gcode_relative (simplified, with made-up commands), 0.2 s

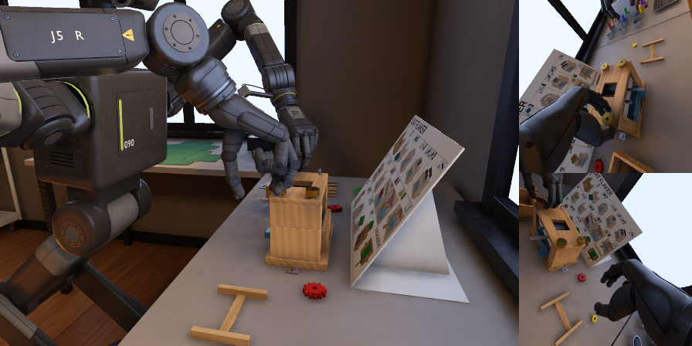R 447 -246 221, 0 0 -100, 85 53 0, 40, tips 15 19 124, 24 74 125, 6 74 125, -10 40 66, -21 39 59. L 444 84 168, -1 0 -100, -63 77 0, 29, tips 15 -25 124, 24 -68 125, 6 -69 126, -10 -41 66, -22 -39 60. Base. Camera 573 -701 377, -25 93 -28, 97 25 -2

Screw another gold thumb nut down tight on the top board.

T1 G91 G1 X0.0 Y0.0 Z0.0 A0.0 B0.0 C0.0 S39.7
T2 G91 G1 X0.0 Y0.4 Z0.3 A0.1 B0.1 C7.7 S28.8
